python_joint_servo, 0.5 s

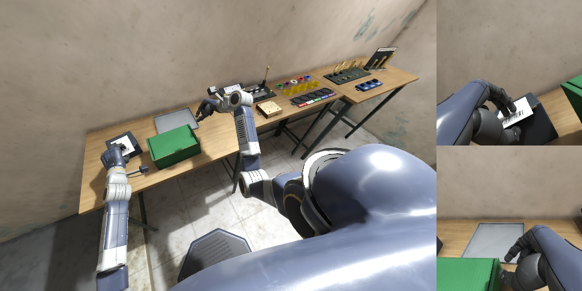R joints 9 34 5 87 34 -80 17, 609 -171 159, 12 66 -74, 99 -17 0, 5, tips 15 32 125, 15 61 125, 6 44 74, -10 40 66, -21 39 60. L joints 44 11 -53 88 -36 -16 54, 624 190 76, 72 -7 -69, -69 -15 -71, 22, tips 15 -28 124, 23 -65 125, 6 -65 125, -10 -40 66, -22 -39 59. Torso joints 591. Base. Camera 101 -32 624, 54 -26 -80, -43 -90 0
right.servo_j([0.165, 0.596, 0.088, 1.516, 0.592, -1.399, 0.289])
right.gripper.move(0.005)
right.move_thumb(0.015, 0.032, 0.125)
right.move_index(0.015, 0.061, 0.125)
right.move_middle(0.006, 0.044, 0.074)
right.move_ring(-0.010, 0.040, 0.066)
right.move_little(-0.021, 0.039, 0.060)
left.servo_j([0.774, 0.185, -0.929, 1.537, -0.636, -0.276, 0.948])
left.gripper.move(0.022)
left.move_thumb(0.015, -0.028, 0.124)
left.move_index(0.023, -0.065, 0.125)
left.move_middle(0.006, -0.065, 0.125)
left.move_ring(-0.010, -0.040, 0.066)
left.move_little(-0.022, -0.039, 0.059)
torso.move(0.591)
base.move(0.000, 0.000, 0.000)

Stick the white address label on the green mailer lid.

right.move_middle(0.007, 0.044, 0.074)
right.move_ring(-0.010, 0.041, 0.066)
left.servo_j([0.814, 0.206, -0.991, 1.549, -0.638, -0.304, 0.972])
left.gripper.move(0.016)
left.move_thumb(0.015, -0.033, 0.124)
left.move_index(0.023, -0.061, 0.125)
left.move_middle(0.006, -0.063, 0.125)
left.move_ring(-0.010, -0.040, 0.067)
left.move_little(-0.021, -0.039, 0.060)
